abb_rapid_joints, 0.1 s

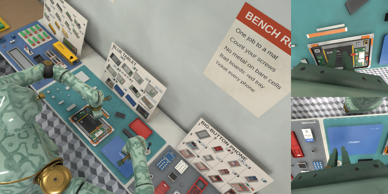R joints 102 70 -108 121 109 -90 69, 404 -324 85, 0 0 -100, -16 99 0, 13. L joints 80 12 -87 93 106 -110 -87, 445 -1 53, 0 1 -100, -39 -92 -1, 20. Torso joints 295. Base. Camera 57 -499 1282, 48 27 -84, 68 -72 15
T_ROB_R: MoveAbsJ [101.5,69.9,-108.5,120.9,109.2,-90.5,69.1], vmax, fine, tool0;
T_ROB_R: g_MoveTo 13.3;
T_ROB_L: MoveAbsJ [79.9,12.0,-87.1,93.2,106.5,-109.7,-87.0], vmax, fine, tool0;
T_ROB_L: g_MoveTo 20.2;
Set_torso [294.9];
Set_base [0.0,0.0,0.0];

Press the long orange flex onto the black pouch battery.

T_ROB_L: MoveAbsJ [81.7,13.9,-88.7,92.5,107.0,-107.0,-67.9], vmax, fine, tool0;
Set_base [0.0,-0.1,0.0];
